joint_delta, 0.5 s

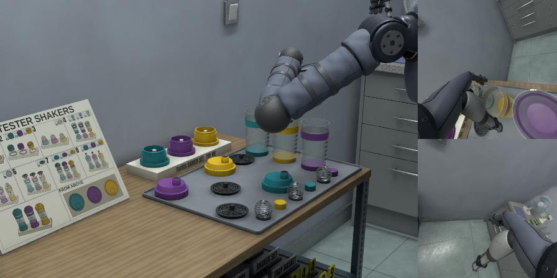R joints 100 19 -71 88 -116 98 -117, 589 -31 449, 0 0 -100, 100 0 0, 96, tips 15 -12 123, 21 106 124, 4 106 125, -13 107 122, -28 104 102. L joints 2 55 -4 123 47 -73 20, 464 326 160, 0 0 -100, -98 18 0, 96, tips 15 12 123, 24 -106 124, 7 -106 126, -10 -41 66, -22 -39 59. Torso joints 779. Base. Camera -1439 1007 738, 93 -21 -31, -22 -98 0

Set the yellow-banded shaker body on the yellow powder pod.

L484491494490484521493485t500488502i500510501m500509500r500500500l500500500 B500500500
